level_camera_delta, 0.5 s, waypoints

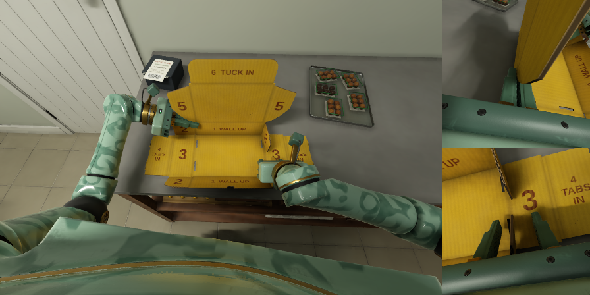R 150 503 228, 0 80 60, 100 -1 0, 47. L -84 469 350, 94 35 0, 1 -1 -100, 2. Base. Head 8 61. Camera 535, 0 87 49, 100 0 0

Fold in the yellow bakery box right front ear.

R498512532496501500484 L501508500500500501498 B500500500
